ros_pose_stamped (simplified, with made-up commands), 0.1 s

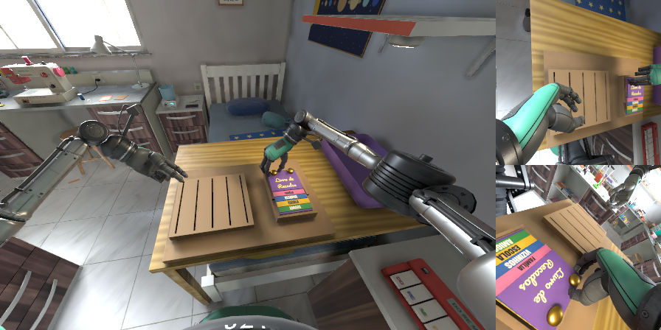R 564 -119 86, -1 0 -100, -29 96 1, 35, tips 15 22 125, 23 72 126, 7 72 125, -10 40 66, -21 39 59. L 452 194 188, -38 -81 -45, -67 -9 73, 21, tips 11 -37 124, 21 -80 125, 4 -67 125, -10 -40 66, -22 -39 59. Base. Head -2 41. Camera 104 -1 557, 73 -2 -69, -3 -100 0
right_pose: {position: {x: 0.5642, y: -0.1189, z: 0.0864}, orientation: {x: 0.147, y: -0.989, z: -0.003, w: 0.006}}
right_gripper: {position: 0.0347}
right_thumb: {thumb_x: 0.0146, thumb_y: 0.0218, thumb_z: 0.1245}
right_index: {index_x: 0.0234, index_y: 0.0715, index_z: 0.1257}
right_middle: {middle_x: 0.0065, middle_y: 0.0715, middle_z: 0.1250}
right_ring: {ring_x: -0.0101, ring_y: 0.0402, ring_z: 0.0659}
right_little: {little_x: -0.0215, little_y: 0.0389, little_z: 0.0595}
left_pose: {position: {x: 0.4516, y: 0.1942, z: 0.1876}, orientation: {x: 0.738, y: -0.425, z: 0.045, w: 0.522}}
left_gripper: {position: 0.0212}
left_thumb: {thumb_x: 0.0112, thumb_y: -0.0371, thumb_z: 0.1245}
left_index: {index_x: 0.0210, index_y: -0.0802, index_z: 0.1254}
left_middle: {middle_x: 0.0038, middle_y: -0.0665, middle_z: 0.1254}
left_ring: {ring_x: -0.0098, ring_y: -0.0399, ring_z: 0.0659}
left_little: {little_x: -0.0215, little_y: -0.0386, little_z: 0.0593}
base: {forward: 0.0000, left: 0.0000, turn_left: 0.000}
head: {pan: -0.030, tilt: 0.711}

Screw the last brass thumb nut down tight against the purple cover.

right_pose: {position: {x: 0.5641, y: -0.1202, z: 0.0860}, orientation: {x: 0.145, y: -0.989, z: -0.001, w: 0.006}}
right_thumb: {thumb_x: 0.0143, thumb_y: 0.0212, thumb_z: 0.1245}
right_index: {index_x: 0.0234, index_y: 0.0713, index_z: 0.1256}
right_middle: {middle_x: 0.0065, middle_y: 0.0719, middle_z: 0.1252}
right_ring: {ring_x: -0.0102, ring_y: 0.0402, ring_z: 0.0658}
right_little: {little_x: -0.0210, little_y: 0.0390, little_z: 0.0589}
left_pose: {position: {x: 0.4512, y: 0.1932, z: 0.1880}, orientation: {x: 0.738, y: -0.425, z: 0.044, w: 0.522}}
left_thumb: {thumb_x: 0.0111, thumb_y: -0.0371, thumb_z: 0.1245}
left_index: {index_x: 0.0203, index_y: -0.0798, index_z: 0.1254}
left_middle: {middle_x: 0.0038, middle_y: -0.0665, middle_z: 0.1255}
left_ring: {ring_x: -0.0098, ring_y: -0.0400, ring_z: 0.0659}
left_little: {little_x: -0.0211, little_y: -0.0386, little_z: 0.0600}
